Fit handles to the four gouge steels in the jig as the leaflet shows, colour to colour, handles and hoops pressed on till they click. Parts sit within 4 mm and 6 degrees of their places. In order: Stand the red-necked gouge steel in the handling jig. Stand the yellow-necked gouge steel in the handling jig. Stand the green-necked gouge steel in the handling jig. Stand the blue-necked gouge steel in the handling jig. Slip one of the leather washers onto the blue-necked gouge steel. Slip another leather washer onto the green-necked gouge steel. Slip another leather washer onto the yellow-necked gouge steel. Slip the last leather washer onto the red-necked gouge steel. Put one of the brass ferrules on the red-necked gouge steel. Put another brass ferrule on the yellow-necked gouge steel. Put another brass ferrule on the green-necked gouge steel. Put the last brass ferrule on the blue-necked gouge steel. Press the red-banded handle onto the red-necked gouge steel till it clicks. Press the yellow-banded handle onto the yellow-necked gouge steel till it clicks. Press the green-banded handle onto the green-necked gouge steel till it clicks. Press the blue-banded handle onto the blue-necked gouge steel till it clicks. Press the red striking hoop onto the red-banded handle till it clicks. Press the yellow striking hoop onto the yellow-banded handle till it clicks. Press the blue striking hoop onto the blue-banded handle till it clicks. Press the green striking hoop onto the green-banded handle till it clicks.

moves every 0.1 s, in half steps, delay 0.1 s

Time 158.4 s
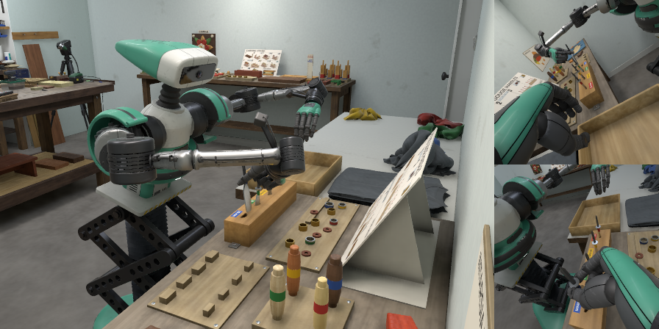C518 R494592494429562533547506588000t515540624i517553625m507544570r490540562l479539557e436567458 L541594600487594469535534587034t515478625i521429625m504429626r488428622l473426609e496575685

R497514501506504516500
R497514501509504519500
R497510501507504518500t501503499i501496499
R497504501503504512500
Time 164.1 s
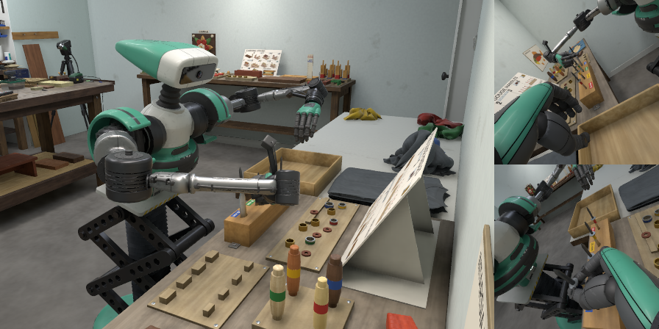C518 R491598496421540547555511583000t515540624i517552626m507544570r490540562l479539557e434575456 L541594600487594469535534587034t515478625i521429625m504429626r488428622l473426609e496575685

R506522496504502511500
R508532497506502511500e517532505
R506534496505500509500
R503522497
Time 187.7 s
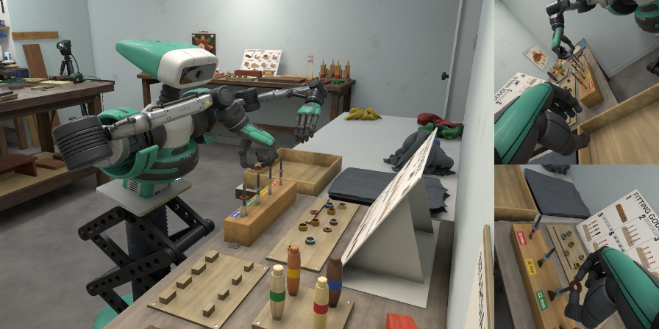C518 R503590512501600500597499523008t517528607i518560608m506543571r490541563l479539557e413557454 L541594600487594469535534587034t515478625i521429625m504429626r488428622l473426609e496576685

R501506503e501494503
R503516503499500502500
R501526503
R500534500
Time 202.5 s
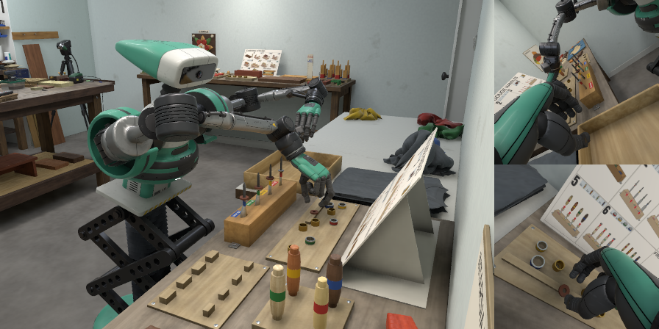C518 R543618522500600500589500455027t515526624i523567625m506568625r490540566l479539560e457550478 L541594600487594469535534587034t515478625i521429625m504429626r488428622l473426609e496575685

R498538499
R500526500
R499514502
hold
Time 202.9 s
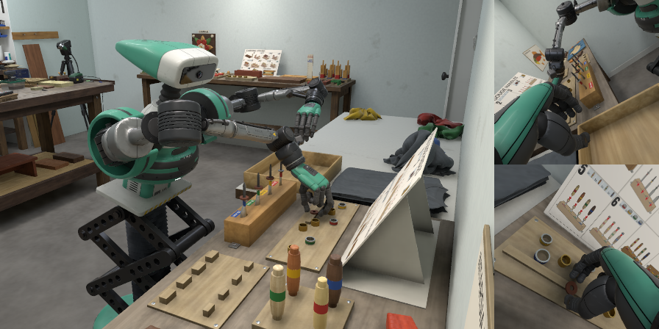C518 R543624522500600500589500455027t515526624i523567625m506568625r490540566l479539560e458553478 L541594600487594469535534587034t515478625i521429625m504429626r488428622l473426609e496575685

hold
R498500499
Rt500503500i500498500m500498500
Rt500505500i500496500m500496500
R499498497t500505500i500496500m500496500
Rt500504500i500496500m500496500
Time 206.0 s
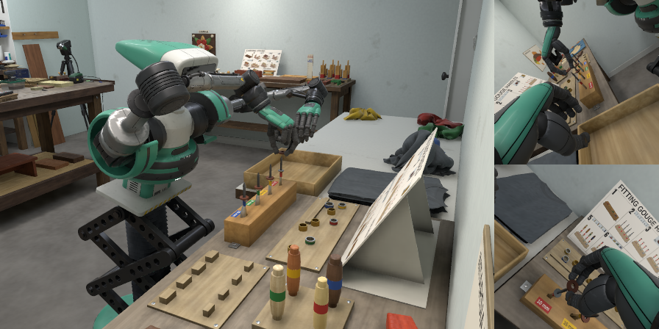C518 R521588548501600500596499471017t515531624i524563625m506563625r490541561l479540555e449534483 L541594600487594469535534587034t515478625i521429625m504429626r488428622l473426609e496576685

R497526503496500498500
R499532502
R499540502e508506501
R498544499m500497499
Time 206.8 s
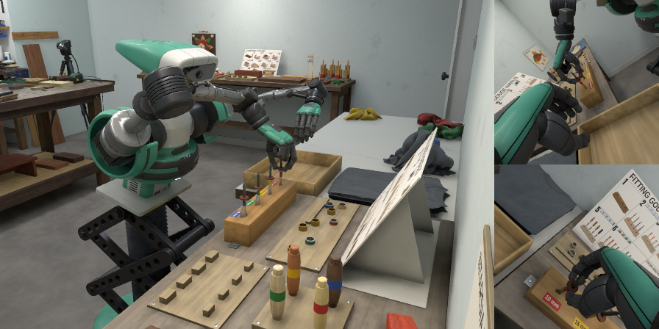C518 R520601548501600498596498471017t516531624i524563625m506562625r490541561l479540555e452537484 L541594600487594469535534587034t515478625i521429625m504429626r488428622l473426609e496575685

hold
hold
Rt500502500i500499500m500499500
Rt500501500i500499500m500499500
Rt500499500i500501500m500501500
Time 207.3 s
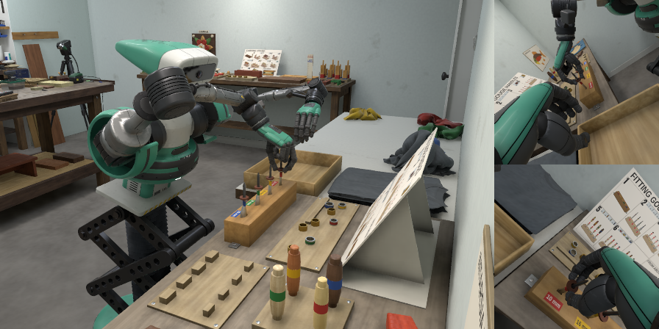C518 R520601549502600498596498471017t515530624i524563625m506562626r490541561l479540555e452537484 L541594600487594469535534587034t515478625i521429625m504429626r488428622l473426609e496575685

Rt500498500i500502500m500502500
Rt500498500i500503500m500503500
Rt500497500i500503500m500503500
Rt500497500i500503500m500505500r500500502l500500502
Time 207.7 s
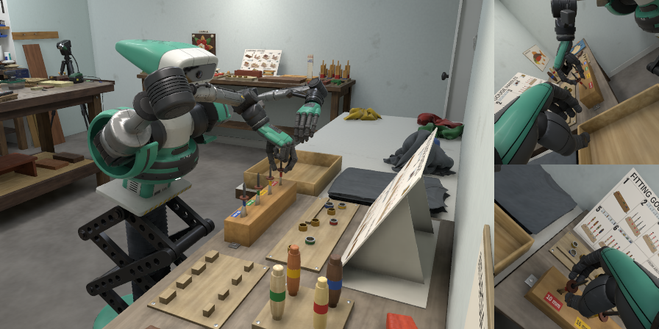C518 R520601549502600498596498471022t515528625i524566625m506565626r490541561l479540555e452537484 L541594600487594469535534587034t515478625i521429625m504429626r488428622l473426609e496575685

Rt500497500
Ri500502500m500502500r500500502
Rr500500502l500500502
Rr500500502
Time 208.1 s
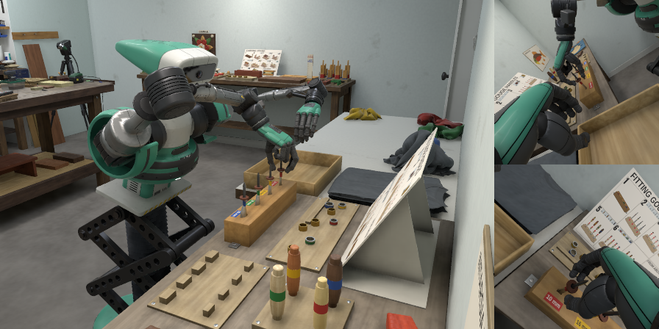C518 R520601549502600498596498471029t515525625i524569625m506569626r490541564l478540558e452537484 L541594600487594469535534587034t515478625i521429625m504429626r488428622l473426609e496575685

Rr500500502
R500482500r500500502l500499501
R500454500
R506422496500496500500l501499501e478480499
R513400490500492500500e475478498
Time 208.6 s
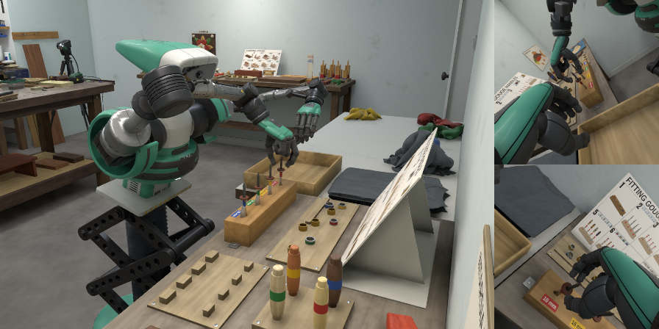C518 R521592548502600498596498472029t515525625i524569625m506569626r490541566l478539559e450535484 L541594600487594469535534587034t515478625i521429625m504429626r488428622l473426609e496576685

R531410479500488500500e483492493
R554450462502484501500e499512487
R572504449501482503500e513532480
R581548444502482501500e521546476
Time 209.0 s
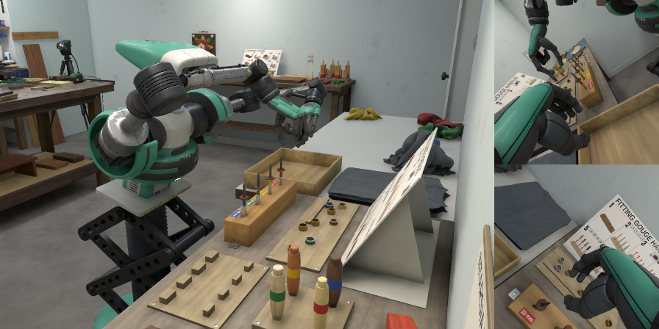C518 R531581541501600498599499483029t515525625i524569625m506569626r490541566l479539560e449536481 L541594600487594469535534587034t515478625i521429625m504429626r488428622l473426609e496575685

R579578445503480499500e527558477
R572594449501480498500e527562479
R568600453501480498500e527564483
R562604457503480499500e528564486
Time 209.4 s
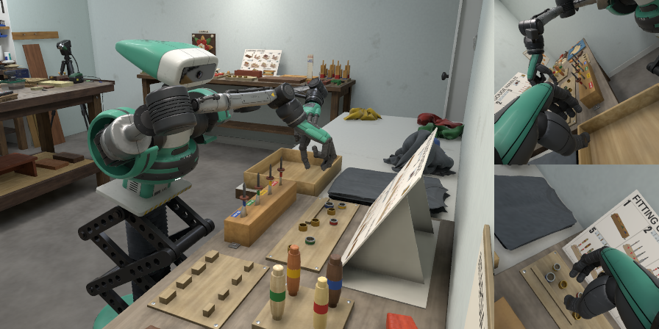C518 R547599530501600499600499497029t515525625i524569625m506569626r490541566l479539560e455549477 L541594600487594469535534587034t515478625i521429625m504429626r488428622l473426609e496575685

R550596465503484499500
R532580477500490500500
R518550488
R506522496
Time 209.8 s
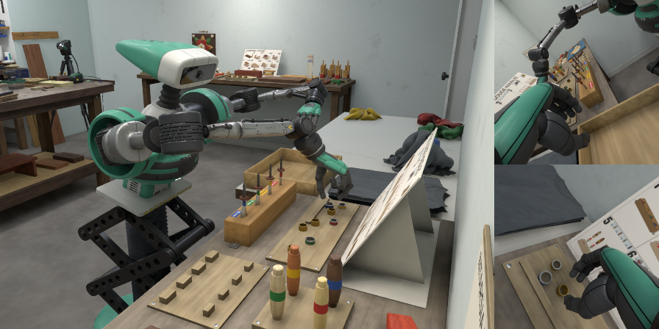C518 R555615524500600500600500506029t515525625i524569625m506569626r490541566l479539560e459559476 L541594600487594469535534587034t515478625i521429625m504429626r488428622l473426609e496576685

hold
hold
hold
R500520500
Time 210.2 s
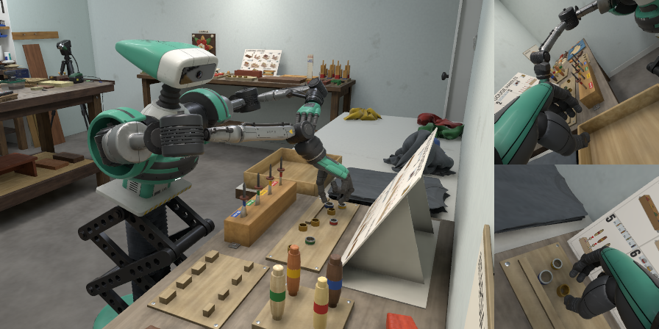C518 R556616524501600500600499505029t515525625i524569625m506569626r490541566l479539560e459559476 L541594600487594469535534587034t515478625i521429625m504429626r488428622l473426609e496576685

R500538500
R499540502
R500528500e502506501
R498516499
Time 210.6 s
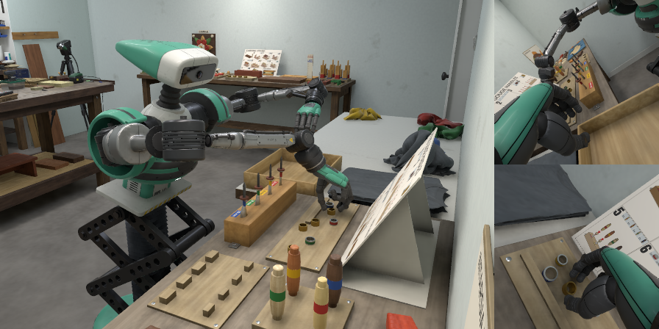C518 R556624524500600500600500505029t515525625i524569625m506569626r490541566l479539560e460562476 L541594600487594469535534587034t515478625i521429625m504429626r488428622l473426609e496575685

hold
hold
R500500500
Rt500503500i500497500m500496500
Rt500506500i500495500m500494500
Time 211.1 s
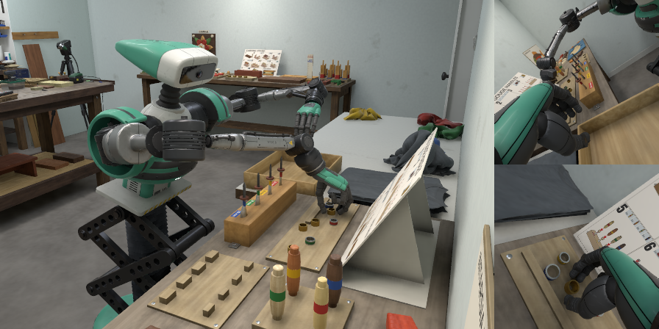C518 R556624524501600500600499505028t515526625i524568625m506568626r490541566l479539560e460562476 L541594600487594469535534587034t515478625i521429625m504429626r488428622l473426609e496575685

R500498500i500495500m500494500
Rt500505500i499495500m500494500
Rt500504500i500495500m500494500
Rt500500499i500497500m500499500
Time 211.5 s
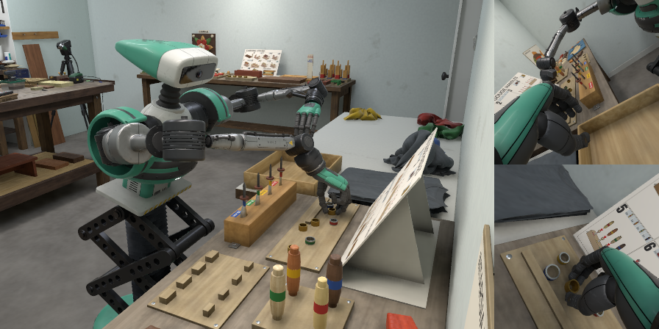C518 R556624524501600500600499505017t515530625i524563626m507561626r490541566l479539560e460562476 L541594600487594469535534587034t515478625i521429625m504429626r488428622l473426609e496575685

Rt500505498m500498498r500500499l500500499
R500500500t500508498i499499499m500497498r500500497l500500497
R500496500i499498499
R497476503r500500497l500500497
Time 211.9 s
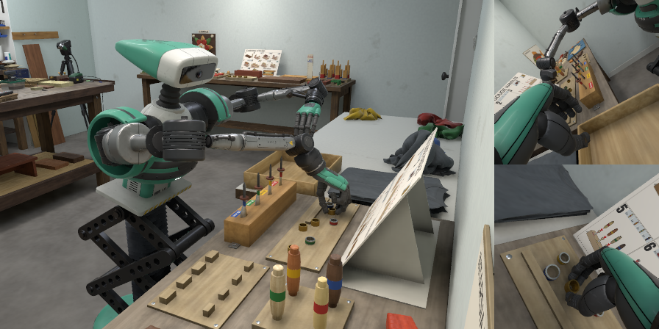C518 R556624524501600500600499505016t515531624i524563626m507561626r490541564l479539557e460562476 L541594600487594469535534587034t515478625i521429625m504429626r488428622l473426609e496575685

R491450507r500500497
R472422519l500501498
R453406532r499501498e473448493
R439402541e469440497
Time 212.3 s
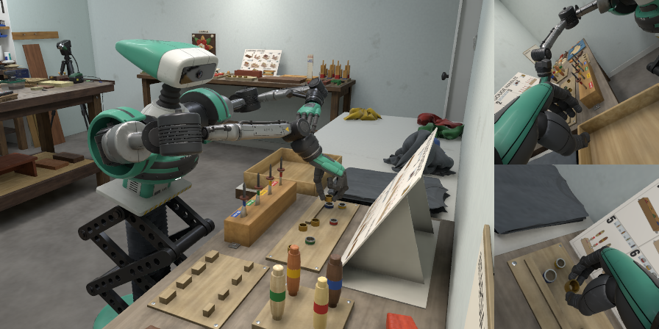C518 R550609528501600500600499505016t515531624i524563626m507561626r490541561l479540555e457555475 L541594600487594469535534587034t515478625i521429625m504429626r488428622l473426609e496575685

R429408548
R425412552r500501498l500501499
R421420555
R420430554e471454507
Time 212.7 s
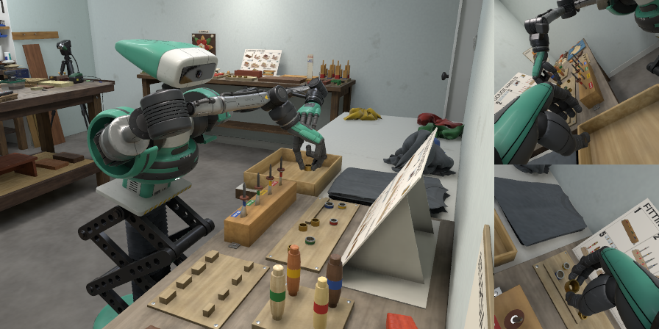C518 R535591539501600500600499505016t515531624i524563626m507561626r490542559l478541554e450545475 L541594600487594469535534587034t515478625i521429625m504429626r488428622l473426609e496575685

R422444553e473458508
R438474543e482474505
R459502530
R479512513
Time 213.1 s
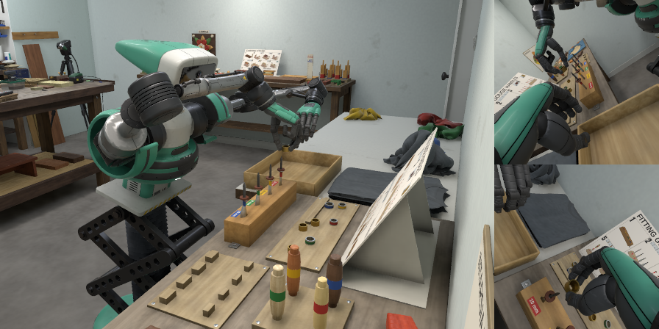C518 R522585548501600500600499505016t515531624i524563626m507561626r490542559l478541554e446539476 L541594600487594469535534587034t515478625i521429625m504429626r488428622l473426609e496576685

hold
hold
hold
R497508501
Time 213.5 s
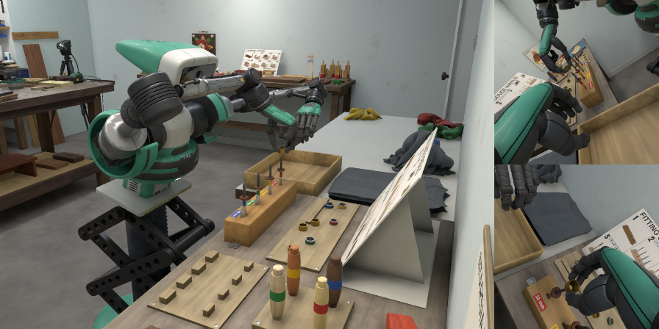C518 R521586548501600500600499505016t515531624i524563626m507561626r490542559l478541554e446539476 L541594600487594469535534587034t515478625i521429625m504429626r488428622l473426609e496576685

R497518503
R497528501
R498534499
R500538500
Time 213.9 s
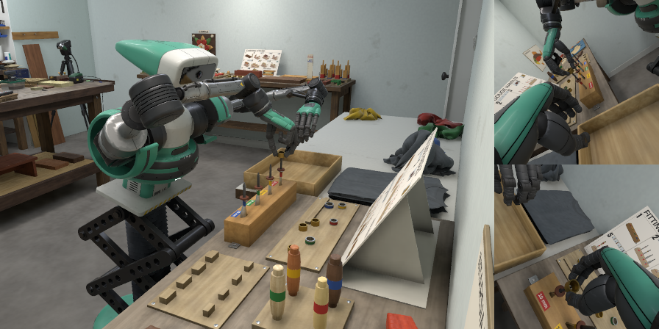C518 R520591548500600500600500505016t515531624i524563626m507561626r490542559l478541554e447540475 L541594600487594469535534587034t515478625i521429625m504429626r488428622l473426609e496576685

R500536500
R498530499e502506496
R498522499e500500500
R499512502
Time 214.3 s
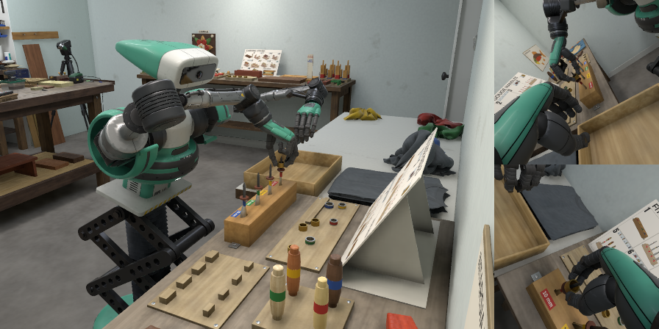C518 R520598548500600500600499506016t515531624i524563626m507561626r490542559l478541554e448542475 L541594600487594469535534587034t515478625i521429625m504429626r488428622l473426609e496576685

hold
hold
hold
Rt500503499i500498499m500498499
Rt501500500i500499500m500499500
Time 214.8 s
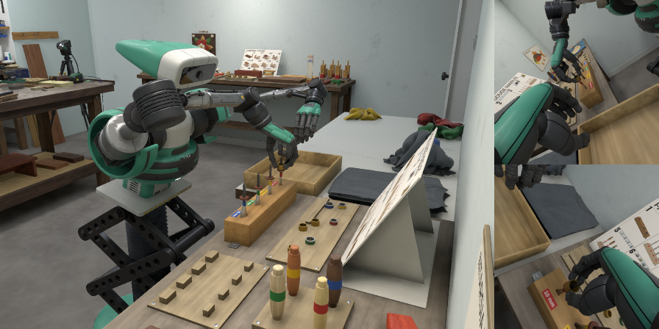C518 R520599548500600500600500506017t515530625i524563625m507562626r490542559l478541554e448542475 L541594600487594469535534587034t515478625i521429625m504429626r488428622l473426609e496576685

Rt500499500i500501500m500501500
Rt500499500i500502500m500502500
Rt500498500i500503500m500503500
Rt500497500i500503500m500503500
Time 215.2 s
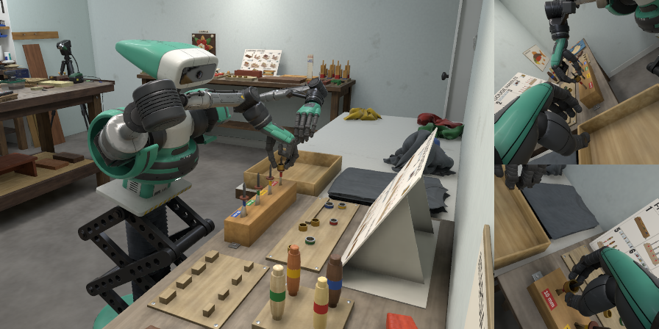C518 R520599548500600500600500506021t515529625i524565625m507564626r490542559l478541554e448542475 L541594600487594469535534587034t515478625i521429625m504429626r488428622l473426609e496576685

Rt500496500i500505500m500506500r500500502l500500502
Ri500503500r500500503
Rr500501503l501498503
Rr500500502l501498503
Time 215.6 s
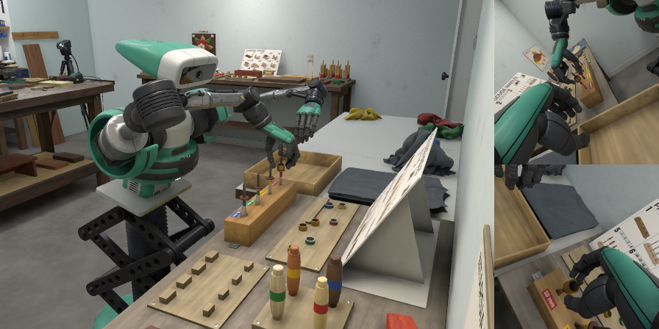C518 R520598548500600500600500506029t515525625i524569626m507569626r490542562l478540556e448542475 L541594600487594469535534587034t515478625i521429625m504429626r488428622l473426609e496576685

Rr500500502l501499503
Rm500499500r500500502
R500486500r500500502l500500502
R498464499r500499501
R501454494500498500500r500499501
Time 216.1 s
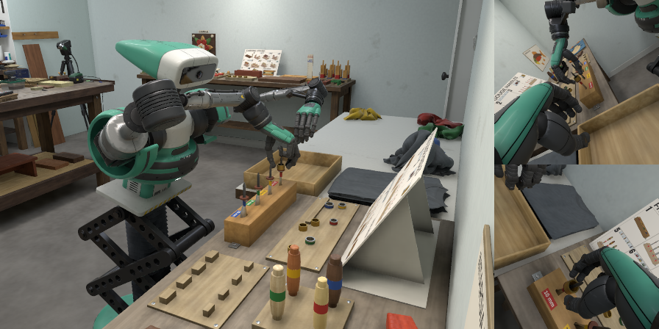C518 R520597548500600500600500505029t515525625i524569626m507569626r490542564l479539559e447541475 L541594600487594469535534587034t515478625i521429625m504429626r488428622l473426609e496576685

R507458483500496500500
R520478463500490500500r500499501
R532506436500480500500 L500500500
R541532415500472500500r500499501e478548456
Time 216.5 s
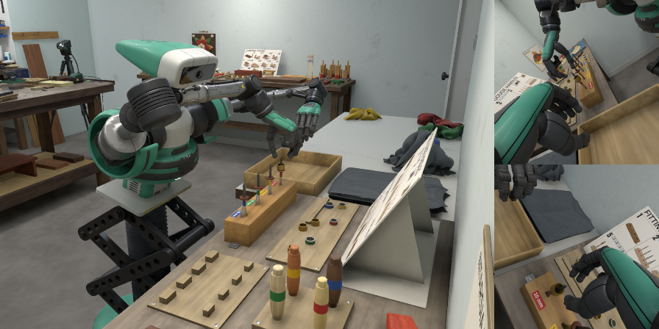C518 R523590543501600500599499511029t515525625i524569626m507569626r490541565l478539560e444545471 L541594600487594469535534587034t515478625i521429625m504429626r488428622l473426609e496576685

R545546411501468498500
R545554413501466498500
R542560414500466500500
R540562417500466500500
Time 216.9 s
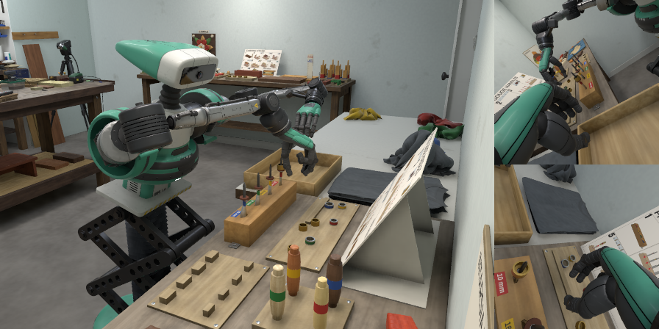C518 R533600524501600500594499534029t515525625i524569626m507569626r490540566l478539560e442557463 L541594600487594469535534587034t515478625i521429625m504429626r488428622l473426609e496576685

R538564423499466497500
R532560437499474497500e507542494
R521550457500484500500
R512532477500492500500
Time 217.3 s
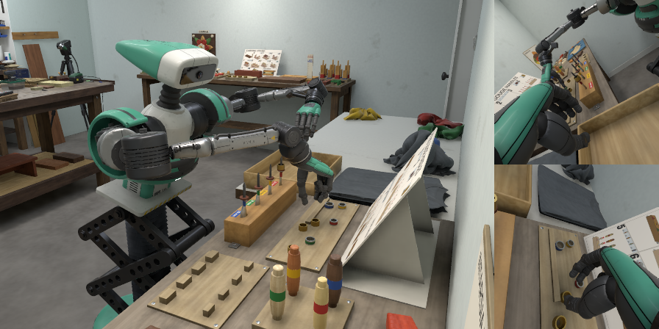C518 R541613509501600500585499553029t515525625i524569626m507569626r490540566l478539560e443567461 L541594600487594469535534587034t515478625i521429625m504429626r488428622l473426609e496575685

R504516491
hold
hold
hold
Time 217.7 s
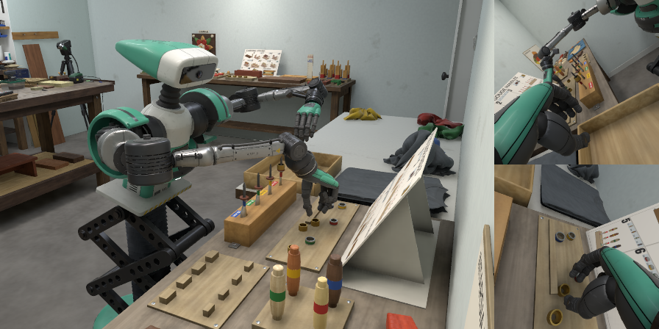C518 R542616507501600500584499555029t515525625i524569626m507569626r490540566l478539560e443569461 L541594600487594469535534587034t515478625i521429625m504429626r488428622l473426609e496575685

R499516502498500499500
R499534502
R500538500
R500530500
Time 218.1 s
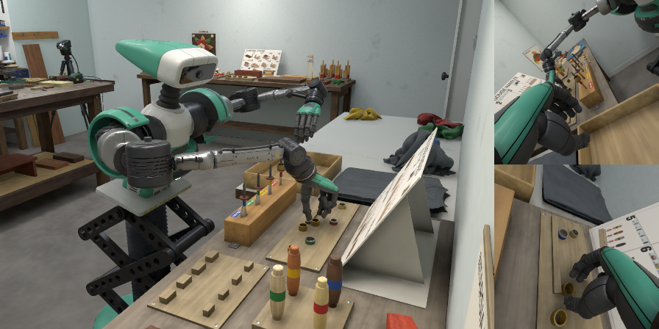C518 R542622507501600500584499555029t515525625i524569626m507569626r490540566l478539560e444571461 L541594600487594469535534587034t515478625i521429625m504429626r488428622l473426609e496575685

R500518500
hold
hold
Rt500504500i500496500m500496500
Rt500506500i500494500m500494500
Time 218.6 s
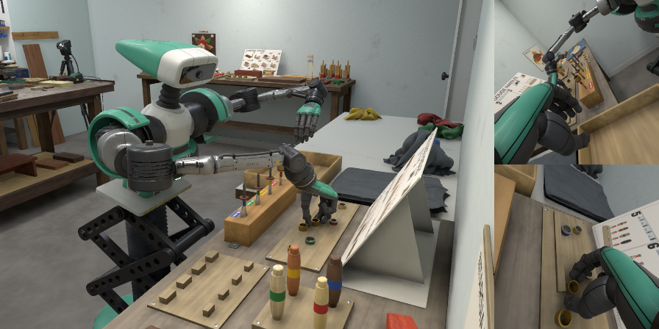C518 R542624507501600500584499555027t515526625i524568626m507568626r490540566l478539560e444572461 L541594600487594469535534587034t515478625i521429625m504429626r488428622l473426609e496575685

Rt500506500i500494500m500494500
Rt500505500i500494500m500494500
Rt500501500m500498500
Rt500505498i499498499m499497498r500500499l501500499
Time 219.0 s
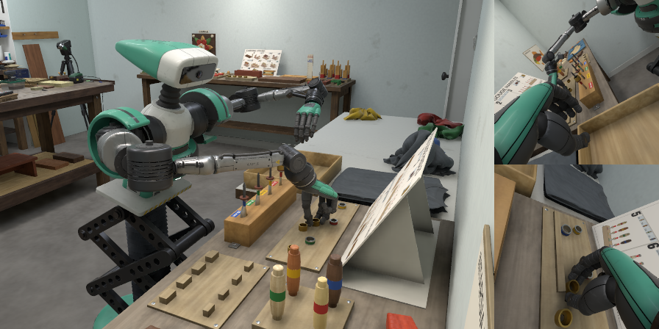C518 R542624507501600500584499555018t515529625i525562626m507562626r490540566l478539560e444572461 L541594600487594469535534587034t515478625i521429625m504429626r488428622l473426609e496575685

R498496499t500508498i499498499r500500497l501500497
R497476501t500509498i499497499m500496499
R493452506500502500500i499496499m500496499r500500497l500500497e494476499
R479426517500506500500r500500497e484458497
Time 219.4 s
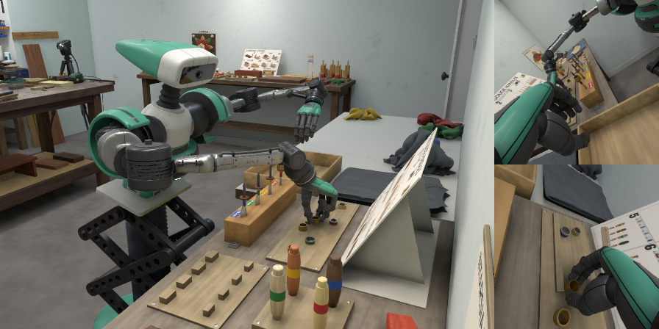C518 R541619507501600500584499554016t515531625i524562626m506562626r490540563l479539557e443570461 L541594600487594469535534587034t515478625i521429625m504429626r488428622l473426609e496575685

R461408529500508500500l500501498
R448402540500510500500
R441406546500510500500r500501498l500501498
R436412551499512502500e471452501 Le500502500
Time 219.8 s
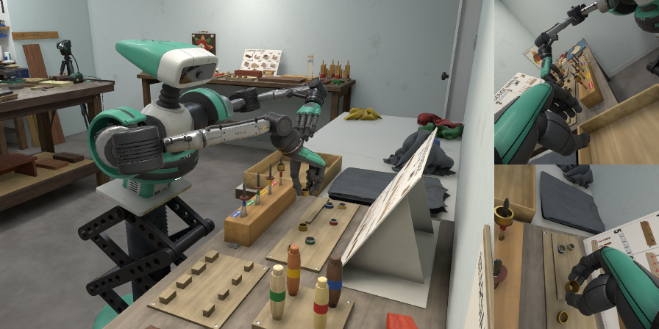C518 R531600515502600500588498548016t515531625i524562626m506562626r490540560l479540554e437560460 L541594600487594469535534587034t515478625i521429625m504429626r488428622l473426609e496575685

R433418554501512503500e471452502
R431428557501510503500e473454506
R433442554500510500500
R448476540
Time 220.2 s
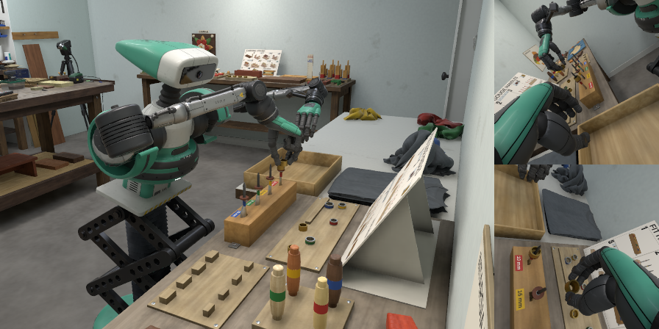C518 R517585527502600500591499541016t515531625i524562626m506562626r490541559l478540554e431551461 L541594600487594469535534587034t515478625i521429625m504429626r488428622l473426609e496576685

R467502527501502503500
R485512513
hold
R499500502500500500500
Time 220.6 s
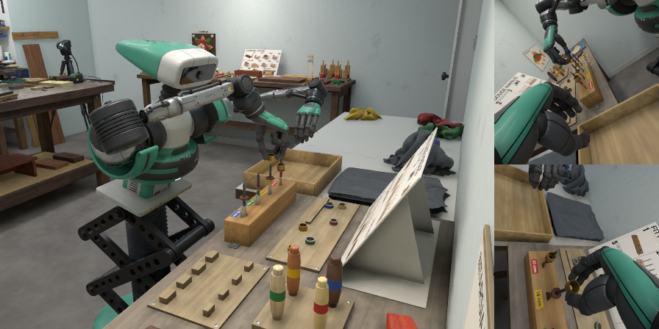C518 R512586530501600500592499540016t515531625i524562626m506562626r490541559l478540553e430550461 L541594600487594469535534587034t515478625i521429625m504429626r488428622l473426609e496576685

hold
hold
R498508499502500501500
R498518499
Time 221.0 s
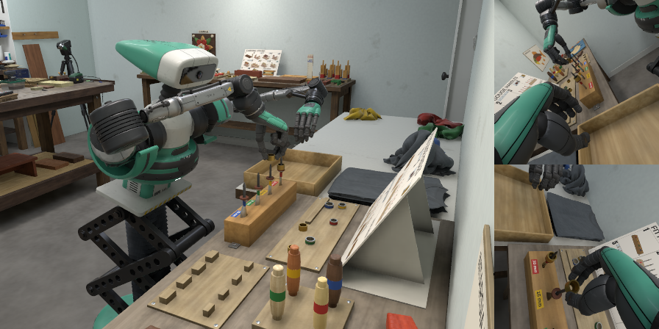C518 R512586530501600500592499540016t515531625i524562626m506562626r490541559l478540553e430550460 L541594600487594469535534587034t515478625i521429625m504429626r488428622l473426609e496576685

R498528499502500501500
R498534499
R498538499
R498538499e497506497
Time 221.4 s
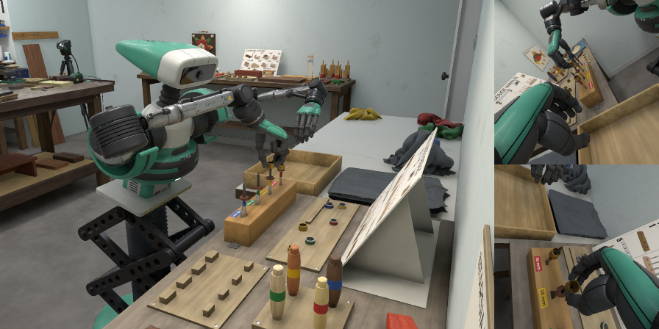C518 R512594530500600501592499540016t515531625i524562626m506562626r490541559l478540553e430553459 L541594600487594469535534587034t515478625i521429625m504429626r488428622l473426609e496576685

R500530500
R499520502
R499512502
hold
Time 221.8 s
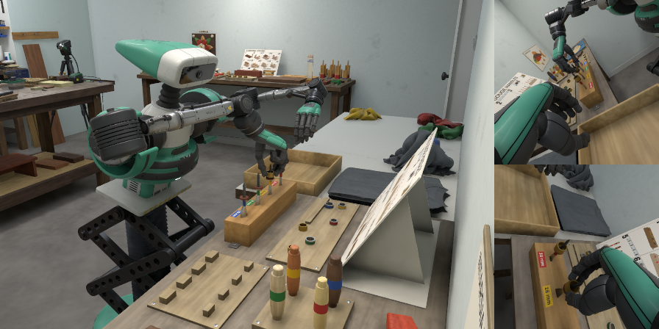C518 R512598530500600501592499540016t515531625i524562626m506562626r490541559l478540553e430554459 L541594600487594469535534587034t515478625i521429625m504429626r488428622l473426609e496575685

hold
hold
Rt499505499i500497499m500497499r500501500
Rt500502500i500499500m500499500r500501500
Rt500499500i500501500m500501500r500499500
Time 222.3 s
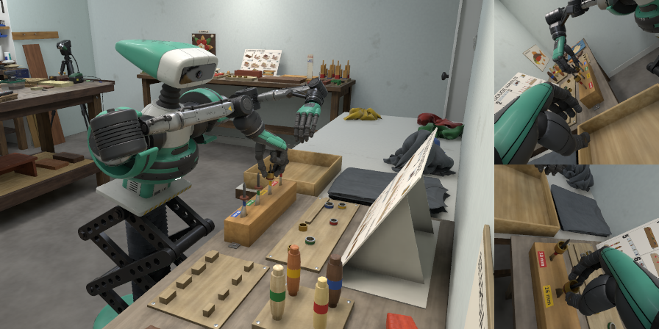C518 R512598530500600501592499540017t515530625i524562626m506562626r490542559l478540553e430554459 L541594600487594469535534587034t515478625i521429625m504429626r488428622l473426609e496575685

Ri500502500m500501500r500499500
Rt500498500i500502500m500502500
Rt500498500i500503500m500503500
Rt500495500i500506500m500506500r500500501l500500501
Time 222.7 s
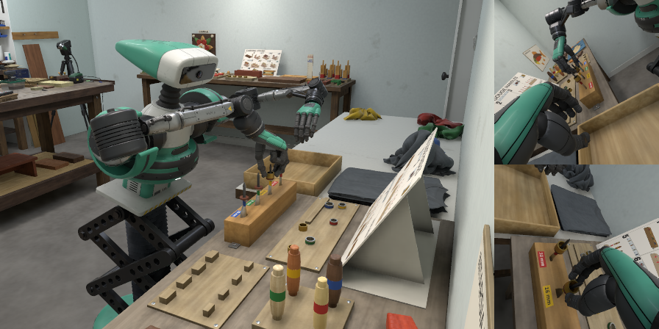C518 R512598530500600501592499540022t515528625i524565626m506564626r490541559l478540553e430554459 L541594600487594469535534587034t515478625i521429625m504429626r488428622l473426609e496575685

Ri500505500r500500502l500500502
Rt500498499m500503499
Ri500500499r500500502l500500502
Rr500500502
Rr500500502l500500502
Rr500500502
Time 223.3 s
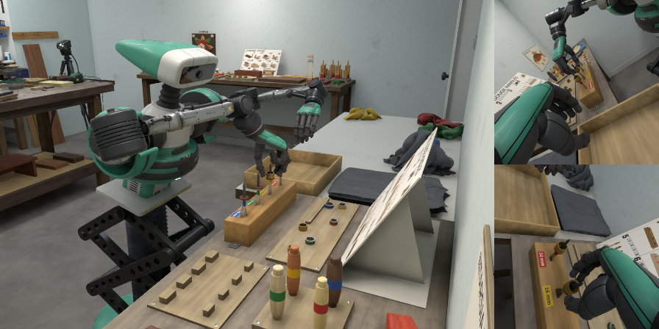C518 R512598530500600501592499540029t515525624i524569625m506569625r490541563l478540557e430554459 L541594600487594469535534587034t515478625i521429625m504429626r488428622l473426609e496575685

Rr500500502l500500502
R500496500r500500502
R500476500r500500502l501499502
R501454498
R507454488500502500500
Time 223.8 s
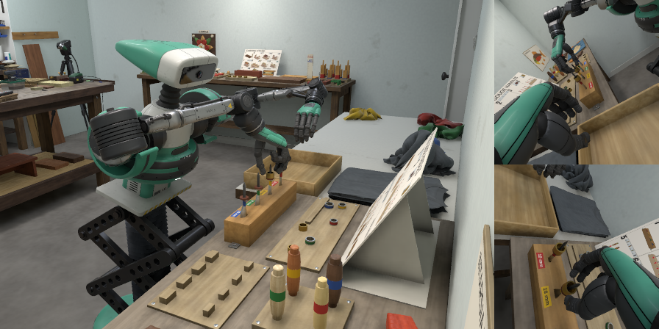C518 R512593530501600501592499540029t515525624i524569625m506569625r490540566l479539559e429553459 L541594600487594469535534587034t515478625i521429625m504429626r488428622l473426609e496575685

R516470472500506500500
R533506449500514500500
R548538429500522500500e496512494
R555560419498528499500
